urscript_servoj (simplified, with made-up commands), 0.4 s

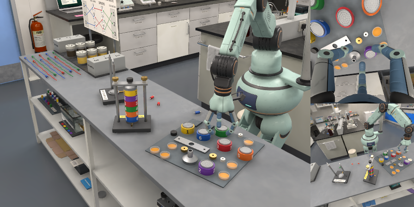R joints -32 43 81 -4 52 -23, 492 317 146, 0 0 -100, 54 84 0, 52, tips 0 -34 147, 29 17 146, -29 17 146. Torso joints 306. Base. Camera 1183 1173 783, -40 -81 -44, -89 45 -2
servoj([-0.5665, 0.7424, 1.4082, -0.0695, 0.9066, -0.3963])
rq_move(163)
set_thumb([0.000, -0.034, 0.147])
set_index([0.029, 0.017, 0.146])
set_middle([-0.029, 0.017, 0.146])
set_torso([0.306])
set_base([0.000, 0.000, 0.0000])

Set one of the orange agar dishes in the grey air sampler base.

servoj([-0.6369, 1.0003, 1.0291, -0.0716, 1.0224, -0.2346])
rq_move(162)
set_thumb([0.000, -0.035, 0.146])
set_index([0.030, 0.017, 0.146])
set_middle([-0.030, 0.017, 0.146])
